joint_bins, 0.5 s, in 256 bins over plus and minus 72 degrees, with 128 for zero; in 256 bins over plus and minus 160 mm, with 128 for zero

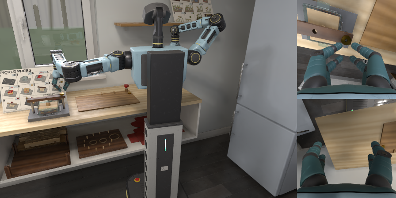R joints -7 136 28 126 -43 76 135, 348 -218 317, 0 0 -100, 0 100 0, 112, tips 19 -66 131, 19 66 131, -19 66 131, -19 -66 131. L joints 103 119 -95 103 -95 98 -84, 249 602 180, 0 0 -100, 37 -93 0, 20, tips 19 19 130, 19 -17 130, -19 -16 130, -19 16 130. Torso joints 751. Base. Camera -1174 353 656, 90 -22 -38, -23 -97 1

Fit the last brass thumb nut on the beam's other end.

128 128 128 128 128 128 128 255 128 128 128 128 128 128 128 128 128 128 128 128 128 128 128 128 128 128 128 53 128 127 128 128 128 128 128 128 128 128 128 128 128 128 128 128
